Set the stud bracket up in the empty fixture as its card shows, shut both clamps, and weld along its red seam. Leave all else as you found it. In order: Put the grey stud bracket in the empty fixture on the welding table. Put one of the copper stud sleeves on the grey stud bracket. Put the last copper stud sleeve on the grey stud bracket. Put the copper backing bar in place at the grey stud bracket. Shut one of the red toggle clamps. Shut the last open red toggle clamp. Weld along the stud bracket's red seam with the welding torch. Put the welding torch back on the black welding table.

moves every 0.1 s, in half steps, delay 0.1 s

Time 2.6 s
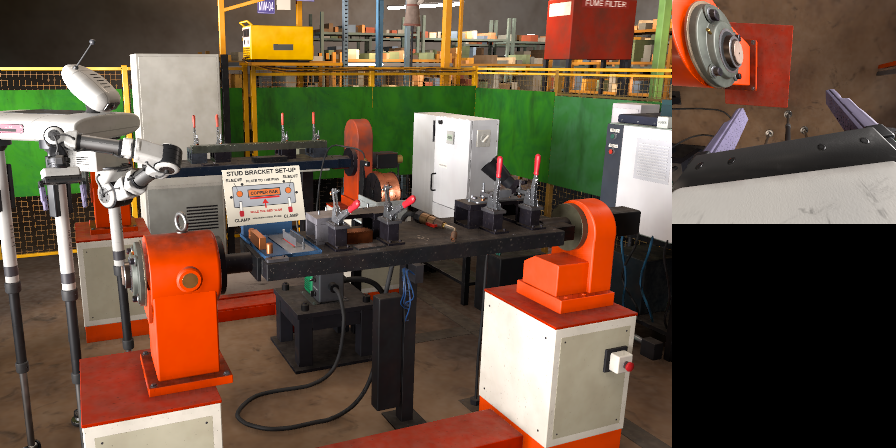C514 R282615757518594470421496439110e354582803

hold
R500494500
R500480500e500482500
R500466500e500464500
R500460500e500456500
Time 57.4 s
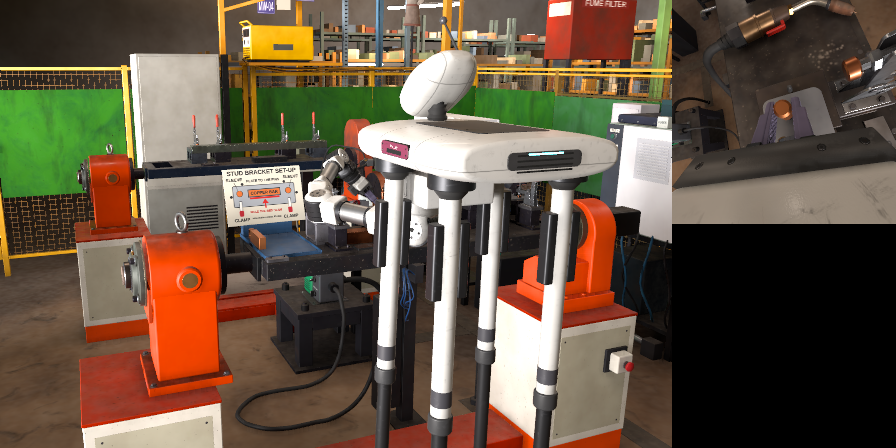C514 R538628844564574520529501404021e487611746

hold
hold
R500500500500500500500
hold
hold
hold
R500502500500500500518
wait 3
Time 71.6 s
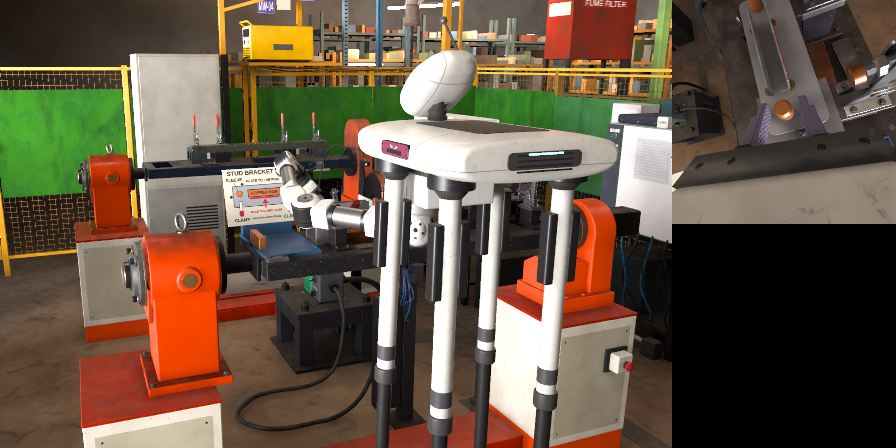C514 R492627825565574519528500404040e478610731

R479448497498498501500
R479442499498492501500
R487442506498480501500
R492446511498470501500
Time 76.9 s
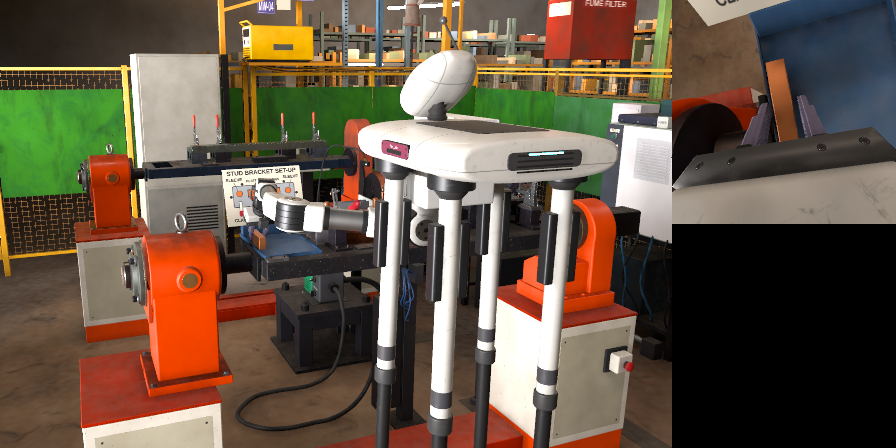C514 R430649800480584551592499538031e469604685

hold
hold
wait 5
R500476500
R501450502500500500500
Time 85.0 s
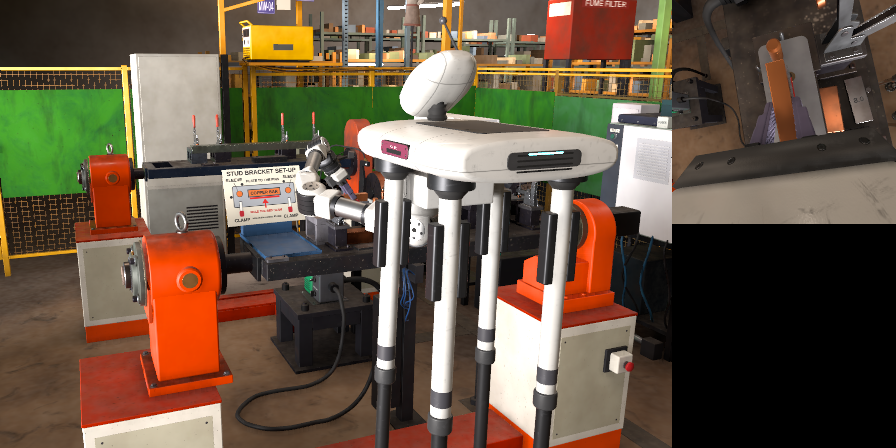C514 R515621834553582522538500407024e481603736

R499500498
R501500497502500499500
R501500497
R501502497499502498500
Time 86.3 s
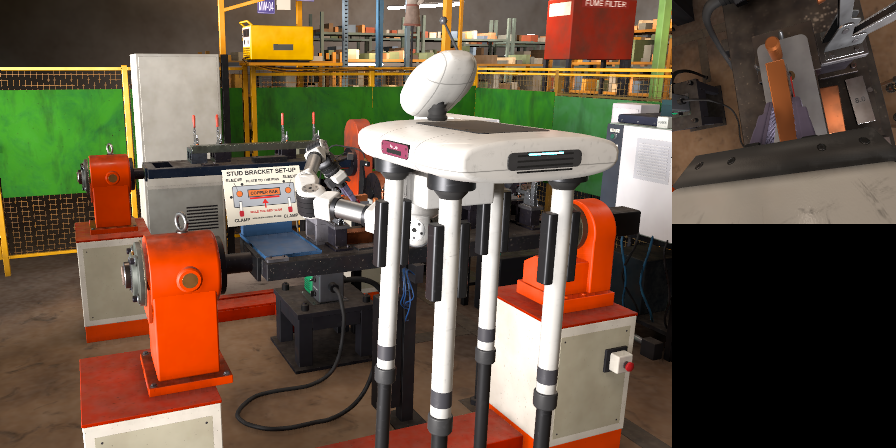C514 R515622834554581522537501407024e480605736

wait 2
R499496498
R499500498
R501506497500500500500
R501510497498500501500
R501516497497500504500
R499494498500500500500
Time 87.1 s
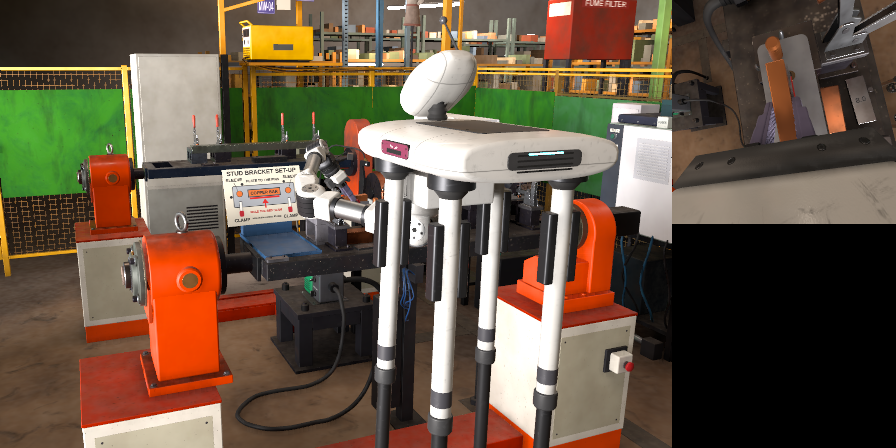C514 R515622834554581522537501407024e480605736

hold
hold
hold
hold
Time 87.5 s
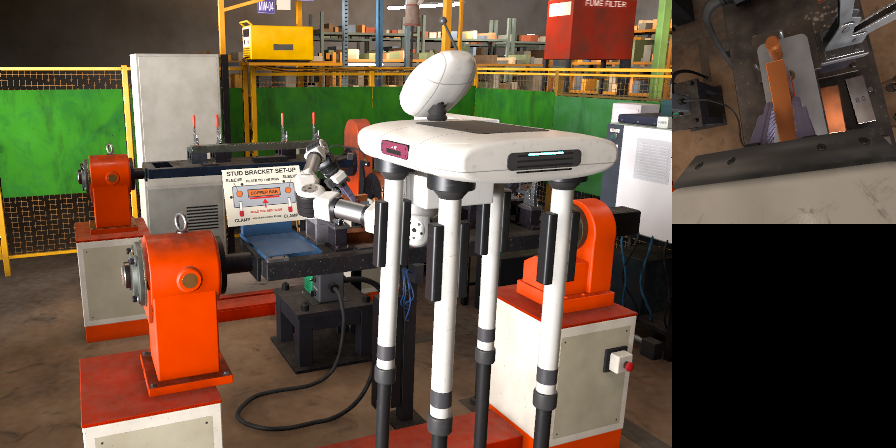C514 R514622834554581522537501407024e480605735

hold
R500494500500500500509
hold
hold
hold
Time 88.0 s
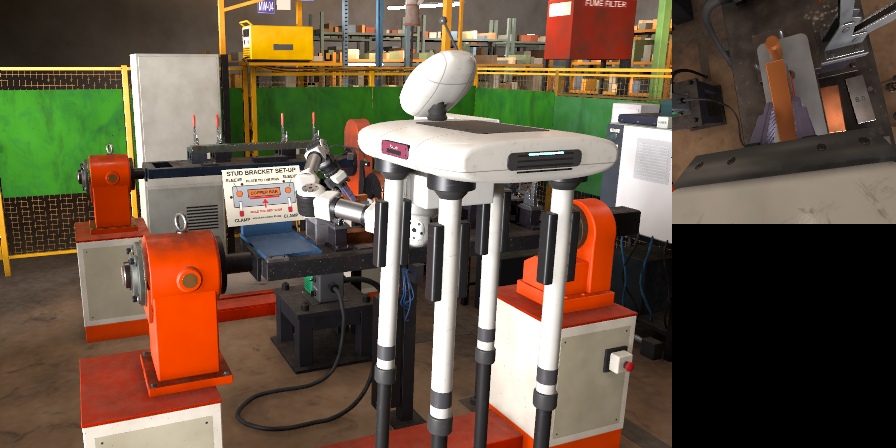C514 R514622834554581522537501407024e480604736

hold
R500502500
R499498498
R499498498498500501500
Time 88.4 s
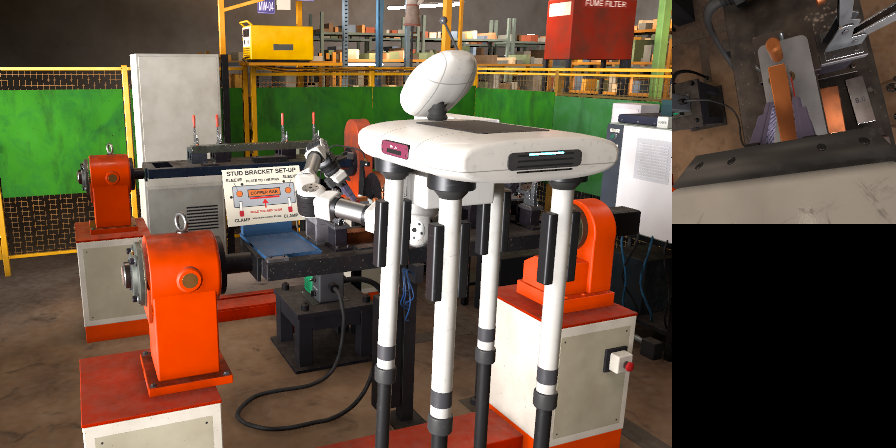C514 R515622834554581522537501407024e480604736

hold
hold
R499500498500500500490
hold
R498500501
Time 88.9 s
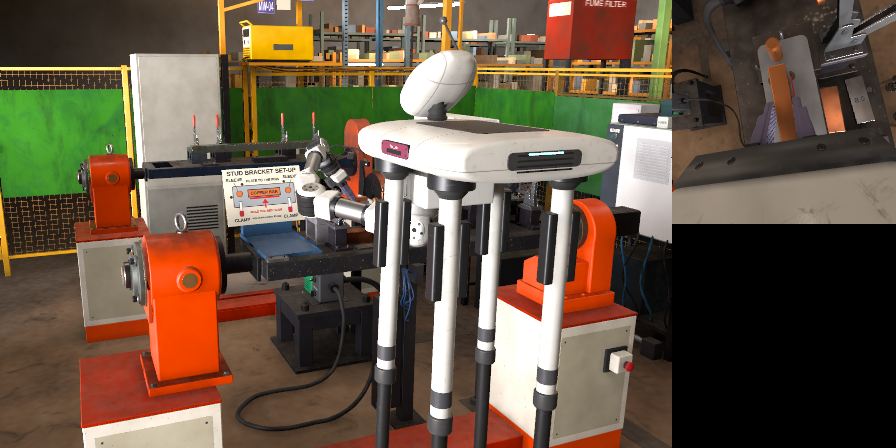C514 R515622834554581522537501407024e481604736

R497500504
R496500506
R495500509
R494500511
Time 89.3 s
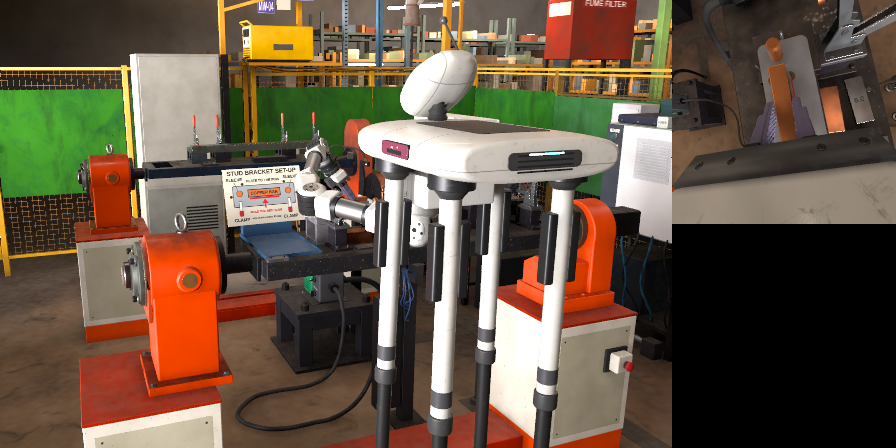C514 R515622834554581521537500407024e481604736

R492500515
hold
R496498502500500500500
R497498504503500501500
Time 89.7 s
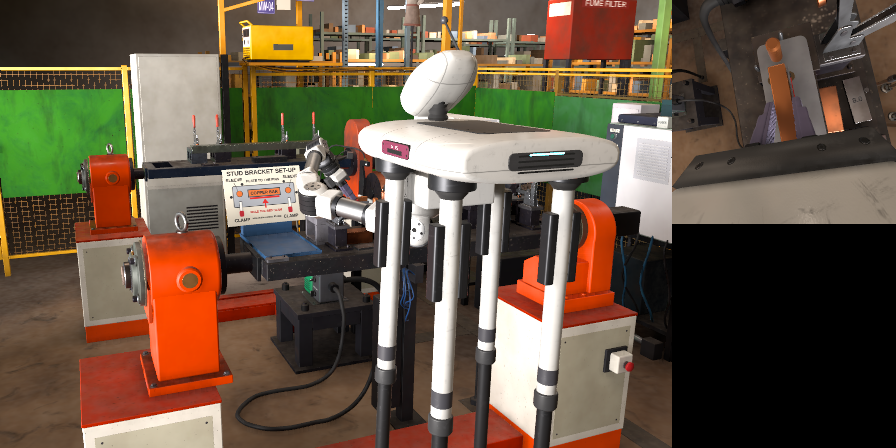C514 R515622834555581520536498407024e482604738

hold
R497498504
hold
hold
R498496501500500500500
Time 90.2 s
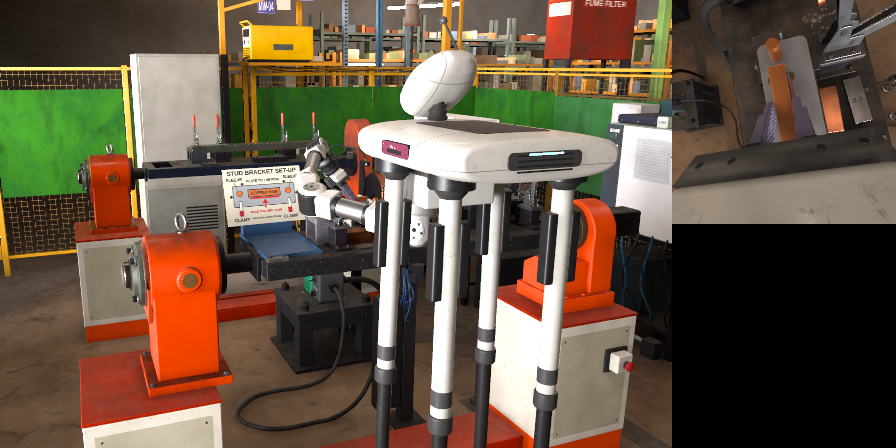C514 R515622834555581520536498407024e481604737

hold
hold
hold
R499494498
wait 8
R499498498500500500522
hold
hold
hold
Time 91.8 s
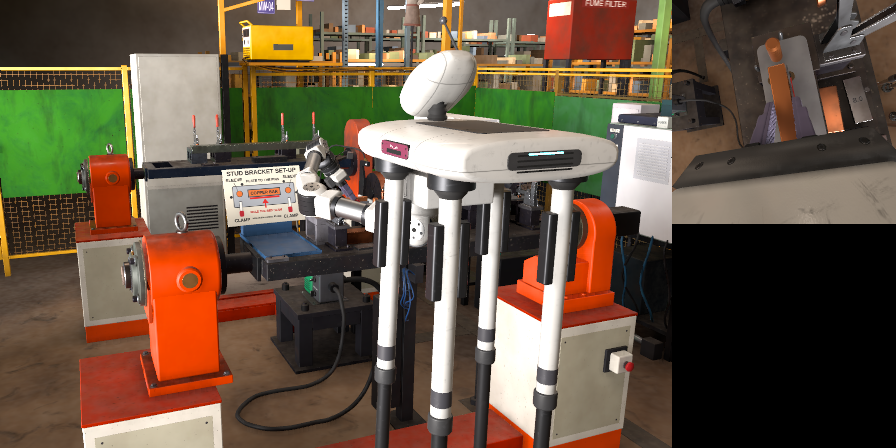C514 R515622834554581520536499407024e481604737

hold
R500502500
hold
hold
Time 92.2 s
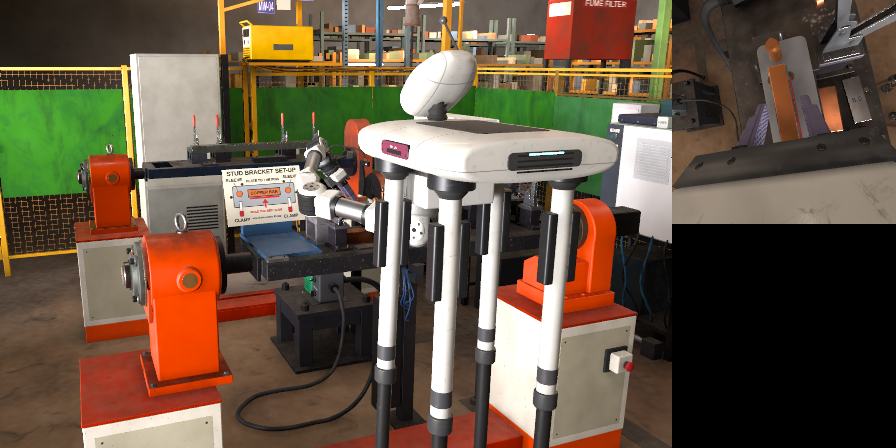C514 R514621834555581520536499407046e481604737

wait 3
R501502502503500501500
R499502503505498502500
hold
hold
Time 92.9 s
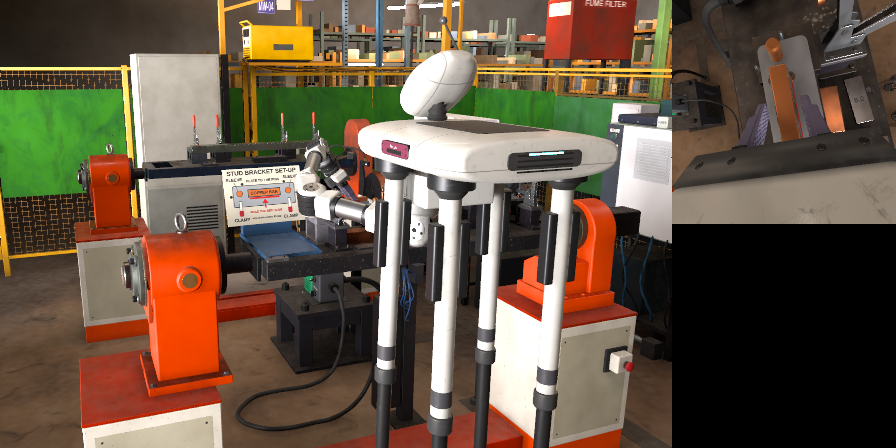C514 R515622835554581522537500407046e481604736

hold
R496482500
R489462501
R486444498
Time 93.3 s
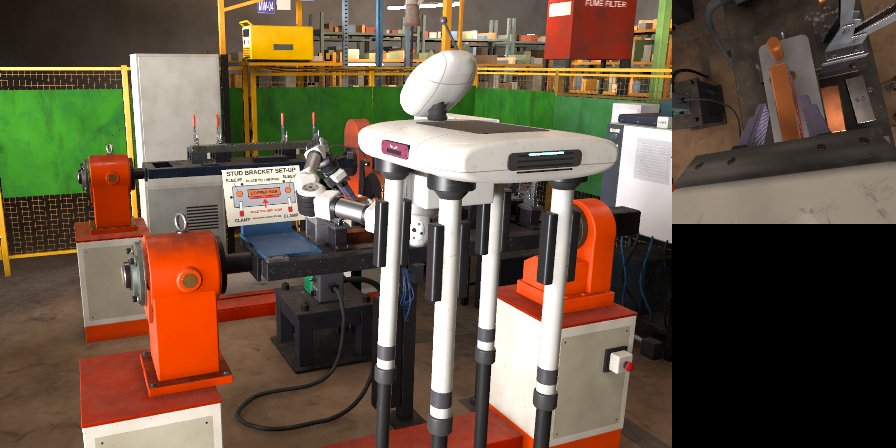C514 R514621835554581522537501407046e481603736

R489438494498496501500
R491438486498488501500
R497444479500478500500
R502454475500470500500
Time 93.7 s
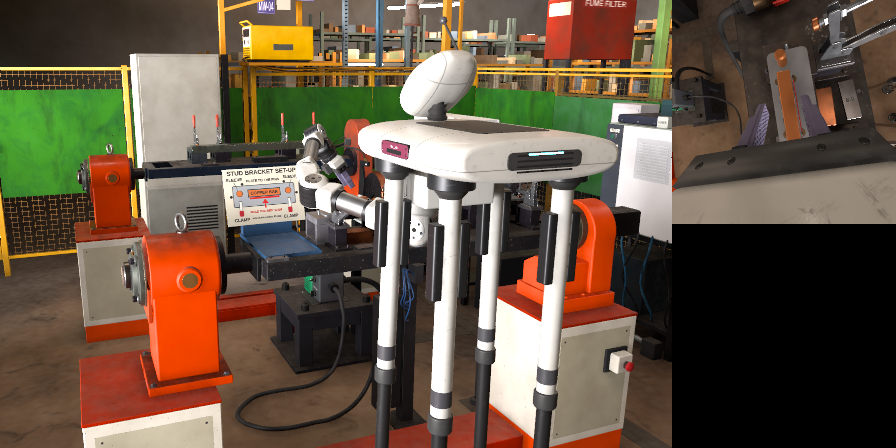C514 R512606832552582525543500410046e481595734

R504464471498466501500
R507470468498464501500
R506472466498464501500
R506476460498464501500
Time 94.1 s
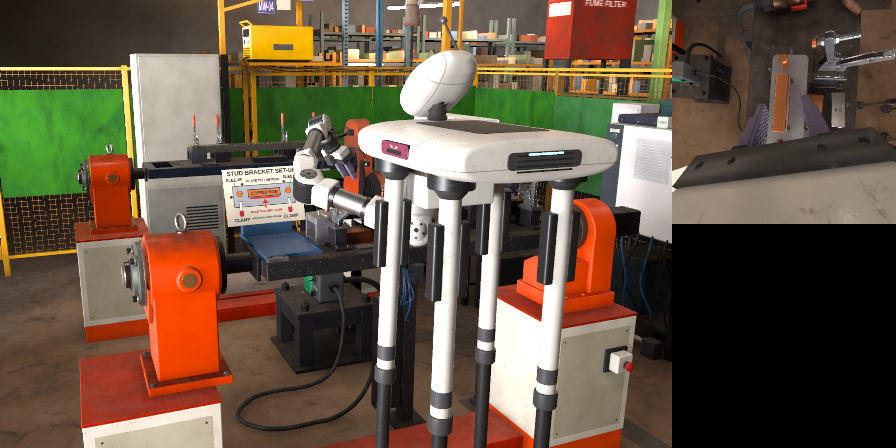C514 R513599827545582535562500422046e478591725

R506480455500464500500
R504484447500464500500
R503488441498464501500
R503494437498466501500
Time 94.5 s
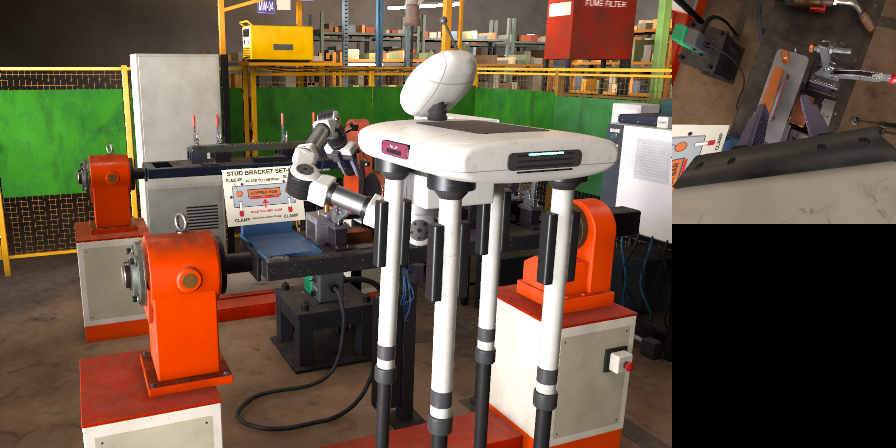C514 R514595817533583546581500442046e475585710

R502496433498466501500
R503496430498464501500e504478423
R503496430498464501500e501494436
R503496430498466501500e504494438
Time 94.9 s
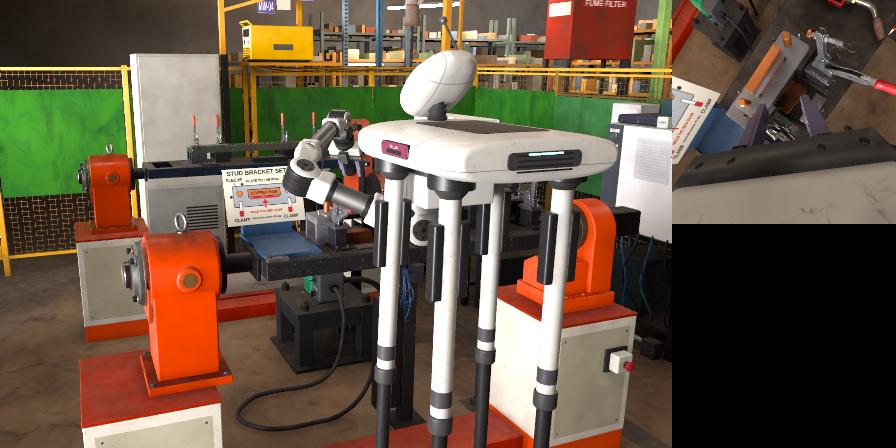C514 R514594803519583552594501465046e475579693

R500496429497466499500e511486433
R502496428497464499500e508496446
R504496428498464501500e506502451
R502498428498464501500
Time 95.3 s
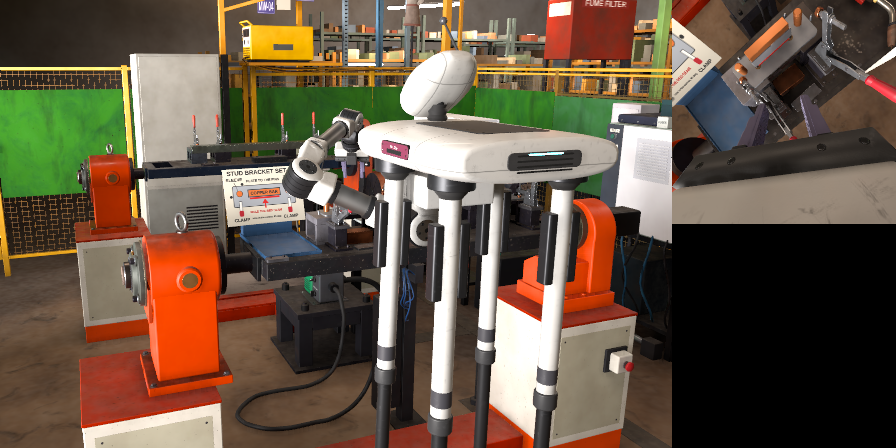C514 R515593787504584554600501492046e476578679

R502500428496464502504
R506514422496466502500
R507532421498466501510
R506550429497470499500
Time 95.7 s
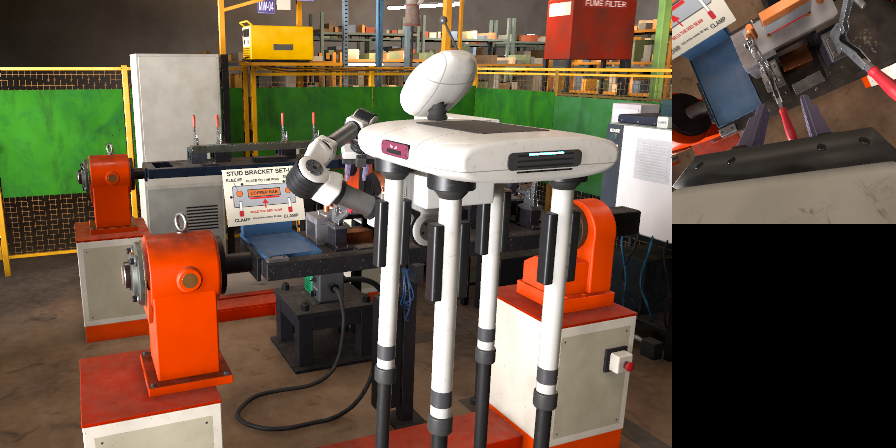C514 R516594771488584552598502519046e481575666

R505560440497476499503
R504560465498486501500
R499552489500492500500
R494546507
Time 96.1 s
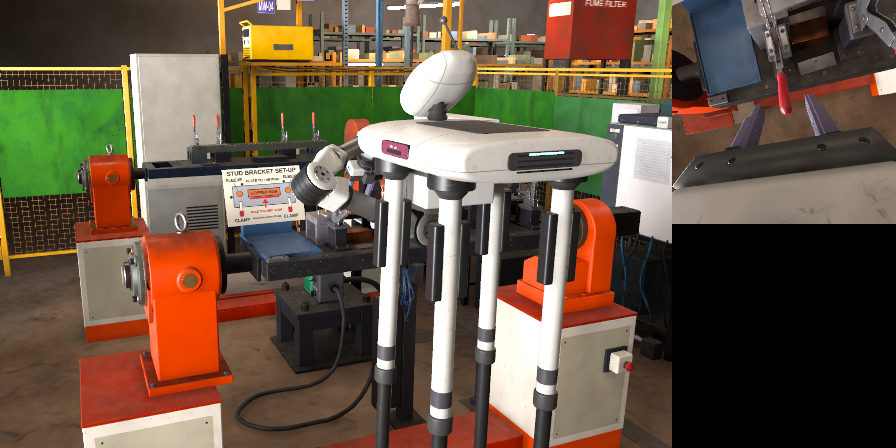C514 R517608759478585549593503537057e485578653

R491542519
R492538521498500501500
R493530519
R496518511
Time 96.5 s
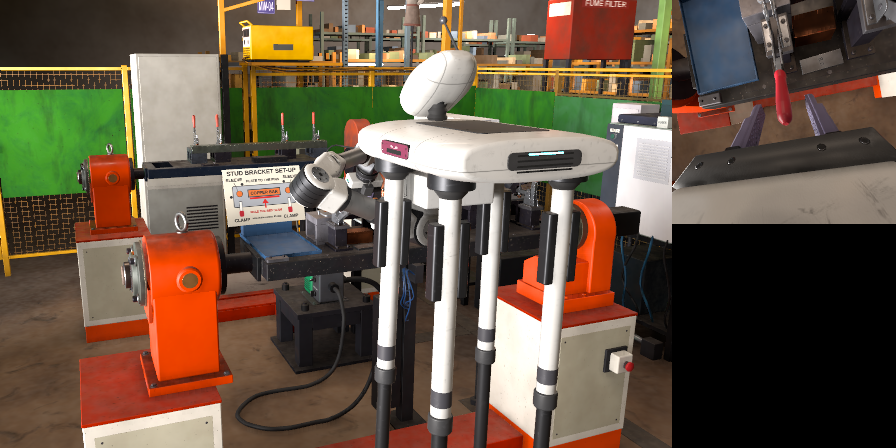C514 R515616762478585548592502538057e484578655

hold
hold
R499498498500500500460
R500500500500500500460
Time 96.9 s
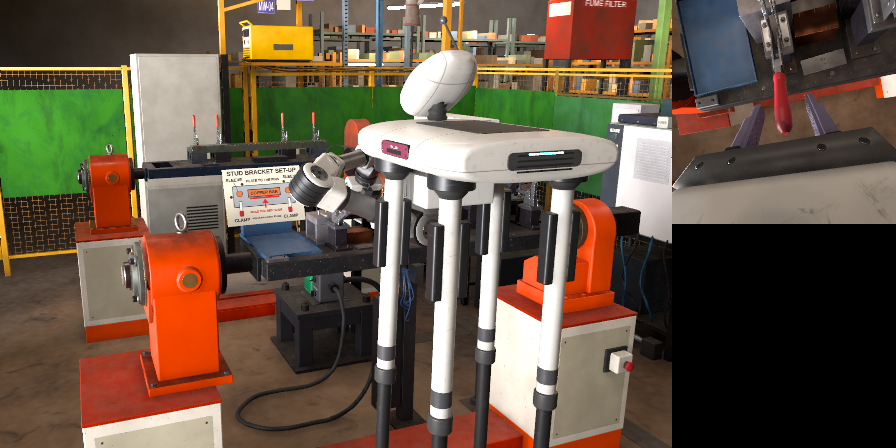C514 R515618763478585548592503538057e483578657

R500500500500500500460
hold
hold
hold
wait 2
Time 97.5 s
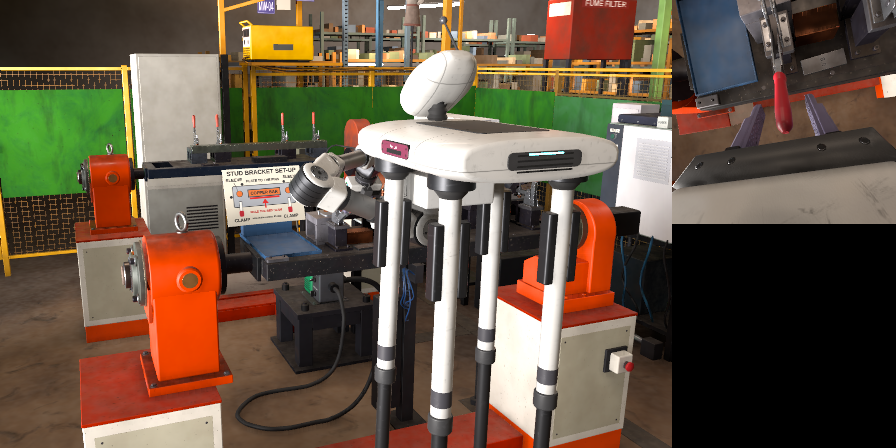C514 R515618763478585548592503538053e483578656

R500500500500500500460
R500500500500500500469
hold
hold
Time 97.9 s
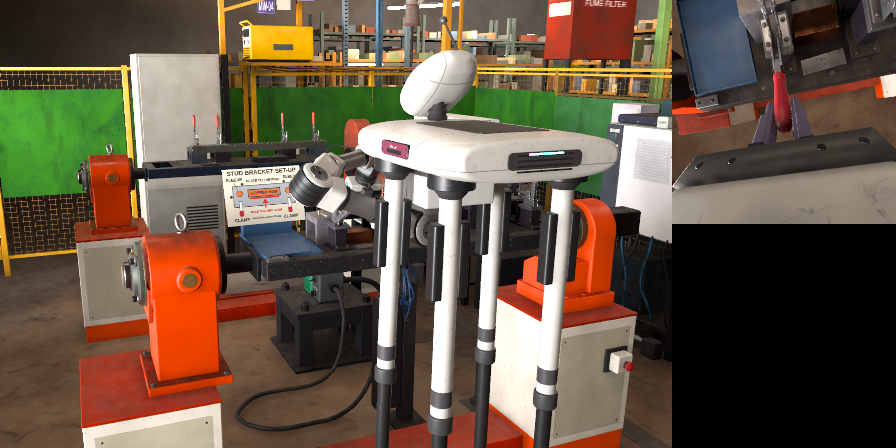C514 R515618763478585548593503538019e483578657

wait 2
R493480514503500501500
R489460527507500501500
R482450542511500504500e491496528
R479448550511500504500e477510546
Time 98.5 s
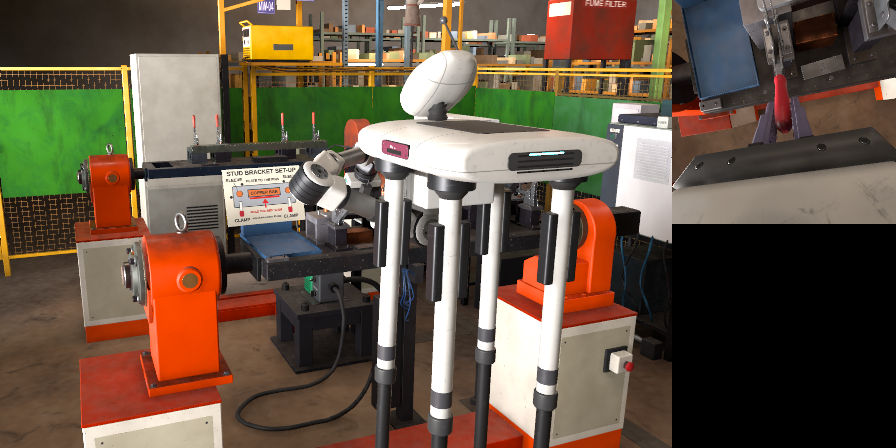C514 R514614766478584550593502538019e483577658

R475450556511500504500e479506550
R473456559511500504500e486500546
R474466558509498505500e481510553
R473474557509498505500e479518554
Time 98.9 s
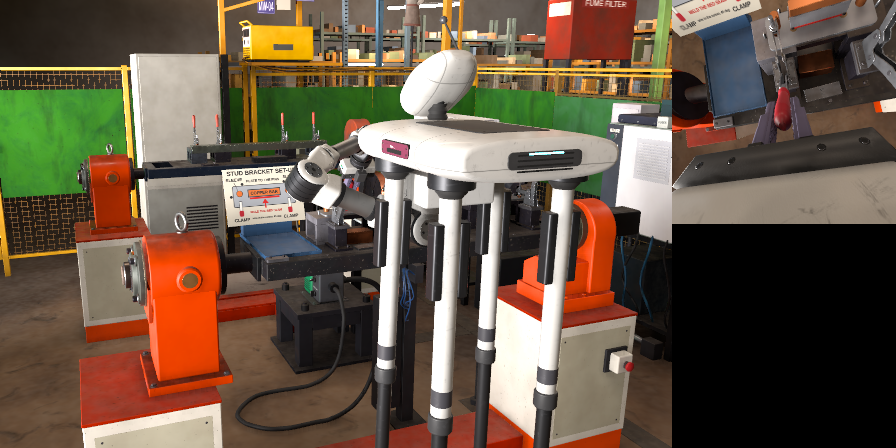C514 R509602778475579556593502538019e478578671

R477482550508500503500
R480488542506500504500
R483492539506500504500
R484494536505500502500
